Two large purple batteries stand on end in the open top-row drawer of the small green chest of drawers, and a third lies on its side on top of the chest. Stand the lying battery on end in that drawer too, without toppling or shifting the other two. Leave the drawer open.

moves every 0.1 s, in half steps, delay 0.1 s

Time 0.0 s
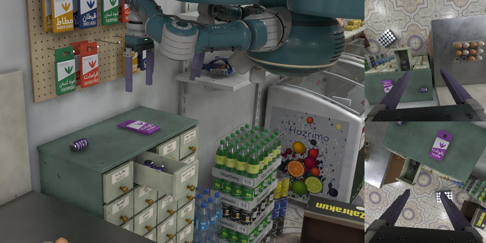C520 R518601650486599492524512596080e570552688 L476590575500600500445500416080e503547529

hold
R500504500 L500504500
R500512500e500512500 L500512500e500512500
R500524500e500524500 L500524500e500526500
R500536500e500538500 L500536500e500538500
R500546500e500544500 L500546500e500544500
R500556500e500552500 L500556500e502548499
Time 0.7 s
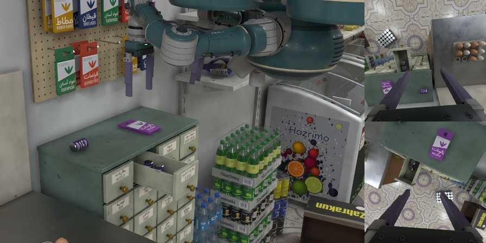C520 R518606650485599492525512596080e570557688 L476594575500600500445500416080e503551529

R500556500e500552500 L500556500e502550499
R500552500e500552500 L500552500e502550499
R500548500e500548500 L500548500e500548500
R500546500e500546500 L500546500e500548500
R500546500e500546500 L500546500e500546500
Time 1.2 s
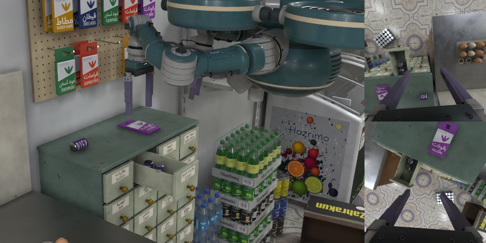C520 R518619650485599492525512596080e570569688 L476608575500600500445500416080e503564529

R500546500e500546500 L500546500e500546500
R500546500e500546500 L500546500e500546500
R500544500e500546500 L500544500e500546500
R500542500e500544500 L500542500e500544500
R500544500e500544500 L500544500e500544500
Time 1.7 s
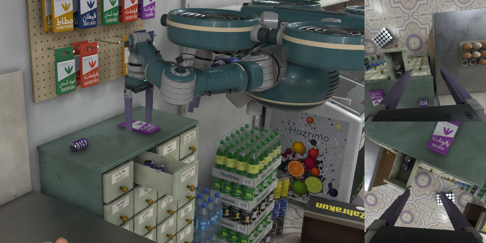C520 R518629650486599492525512596080e570581688 L476618575500600500445500416080e503575529

R500546500e500544500 L500546500e500544500
R500544500e500544500 L500544500e500544500
R500542500e500542500 L500542500e500544500
R500540500e500542500 L500538500e500542500
R500532500e500536500 L500532500e498540501
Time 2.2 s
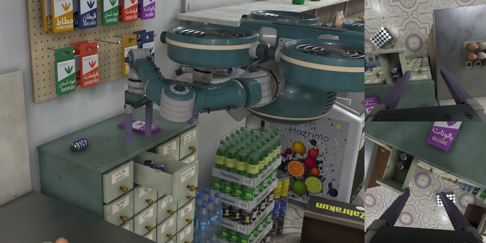C520 R518642650486599492525512596080e570592688 L476630575500600500445500416080e503586529

R500522500e500526500 L500522500e497530503
Re501514502
hold
hold
hold
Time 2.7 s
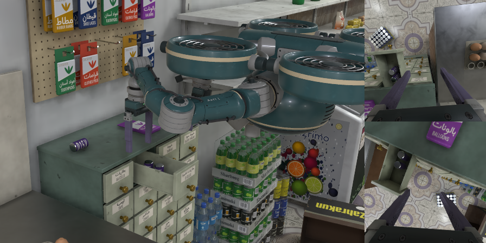C520 R518646650485599492525512596080e570598688 L476635575500600500445500416080e503592529

hold
L490504510500504503500
L477506522499512506500
L461510537496534514500
L452512542491556523500
L449512545486570530500
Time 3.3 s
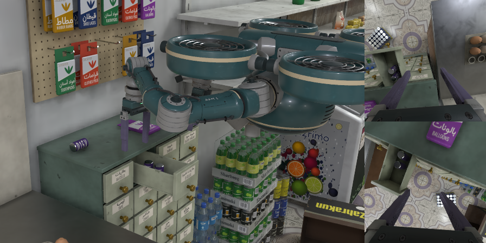C520 R518646650486599492525512596080e570598688 L473636577498600500441498420080e501593533

L449510542481574531500
L451510541477574529500
L451510541473574530500e490498529
L451508541469574528500
L452506542466572528500
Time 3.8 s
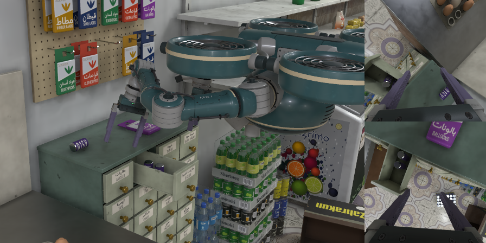C520 R518646650486599492525512596080e570598688 L459639589469595493408469476080e497594542

L452506542460570527500
L452508542458568527500
L452506539453564525500
L452506539449564526500
L453506541445560524500
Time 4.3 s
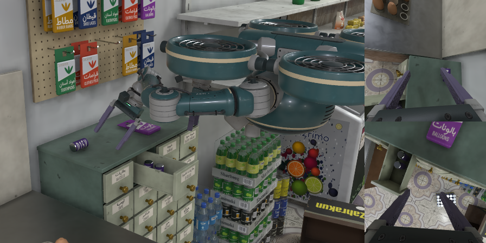C520 R518646650486599492525512596080e570598688 L449641599446583489420453537080e495595553

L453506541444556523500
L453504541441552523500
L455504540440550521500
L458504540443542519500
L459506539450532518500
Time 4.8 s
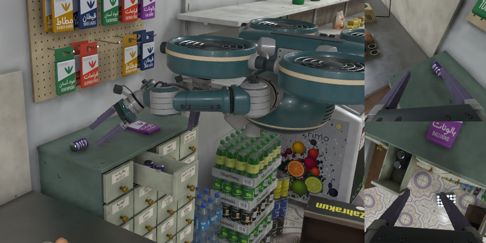C520 R518646650486599492525512596080e570598688 L436642610423562485464477590080e495596565

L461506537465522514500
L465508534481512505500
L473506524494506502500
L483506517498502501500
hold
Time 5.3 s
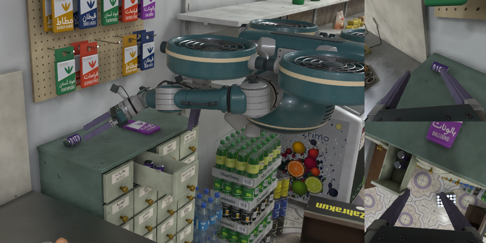C520 R518646650485599492525512596080e570598688 L427643619415550484482500598080e498598579

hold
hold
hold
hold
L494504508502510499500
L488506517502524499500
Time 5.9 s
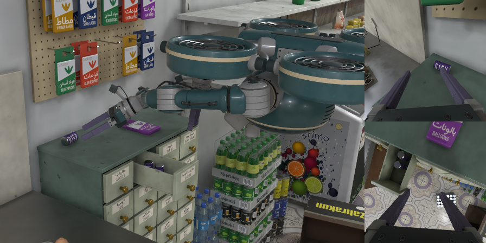C520 R518646650486599492525512596080e570598688 L426644620415550484482500598080e499599580

L481510524500540500500
L479512528500552500500e484492446
L476514530501558502500e487496441
L477516532503558503500e492502450
L469524531502548506500e499516483
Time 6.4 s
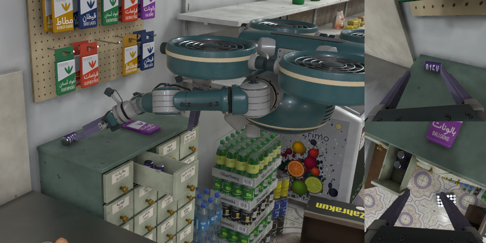C520 R518646650485599492525512596080e570598688 L421646626414550514516500599080e496598570

L459532531501534504500
L458536527501518502500
L464530522
L475522513
L484512508501500502460
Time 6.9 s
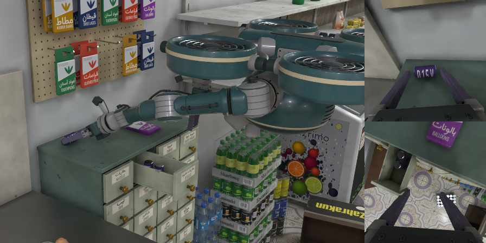C520 R518646650486599492525512596080e570598688 L412654632420548536541500591080e498604575

L491504505501500502460
L495500504500500500460
L498500501500500500460
L500500500500498500460
L500500500500498500490
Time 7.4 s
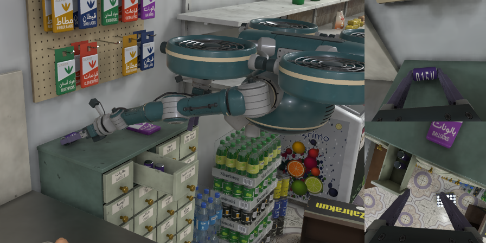C520 R518646650486599492525512596080e570598688 L410655634420547537541499591059e502608583

L500500500500500500490
L500500500500500500490
hold
hold
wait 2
L509492495
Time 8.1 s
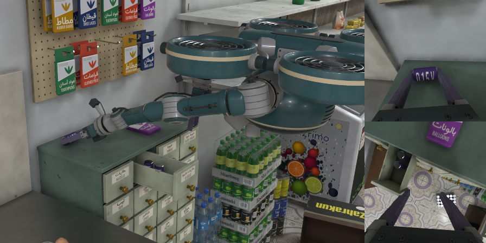C520 R518646650486599492525512596080e570598688 L410655634419547536541499591059e502608583

L518484488500498500500
L529476476499482498500
L540478467499464496500e483462467
L549482459501450494500
L550490454499446496500
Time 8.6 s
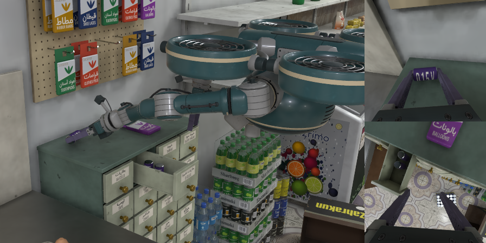C520 R518646650486599492525512596080e570598688 L416652630417548526530499596059e497601573

L553496454499444496500
L554500453499446498500
L554504453498444501500
L551508455497446503500
L548514461498448504500
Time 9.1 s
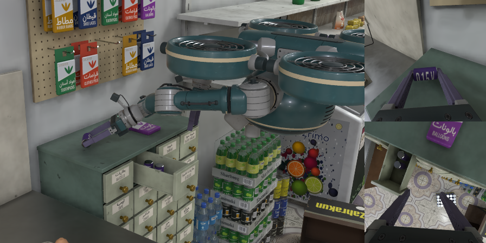C520 R518646650486599492525512596080e570598688 L428650618414550487485499599059e498600577

L543520464497454505500
L532522476498470504500
L517518489
L503510495
hold
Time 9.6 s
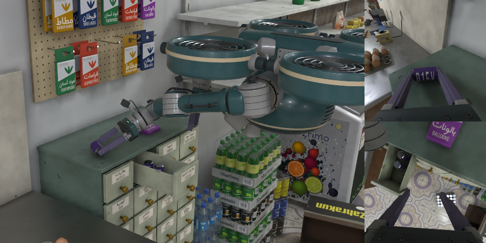C520 R518646650486599492525512596080e570598688 L437655611421547460455499589059e503605586

hold
L500502500500500500521
hold
hold
hold
hold
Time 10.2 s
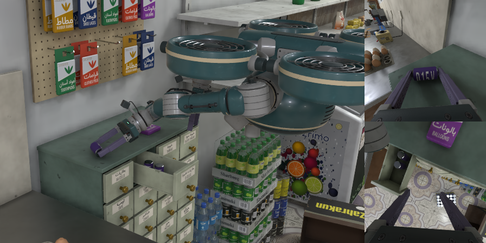C520 R518646650486599492525512596080e570598688 L437655611421547460455500589071e503606586

hold
L503492500
L508476501
L510462500500506497500
L511454494501520494500
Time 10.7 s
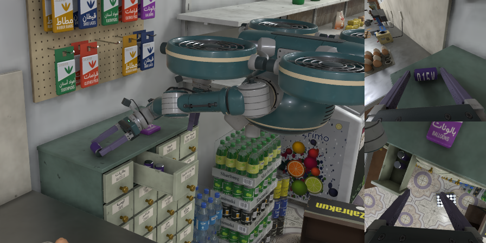C520 R518646650486599492525512596080e570598688 L438652611421547461455500589080e502604586

L510454487500534490500
L509464485501552486500e467446390
L507478489501564486500
L505490491500570487500
L506496492501572492500
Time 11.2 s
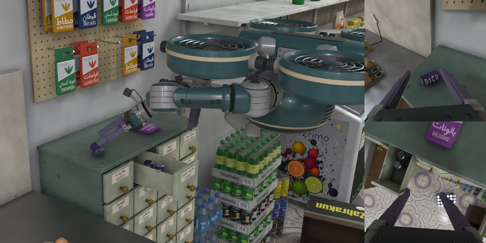C520 R518646650485599492525512596080e570597688 L441644608416555494494501600080e495593563

L506496495502572496500
L506498495504572499500
L507500496504572502500
L507504496505568506500
L506504501506558508500
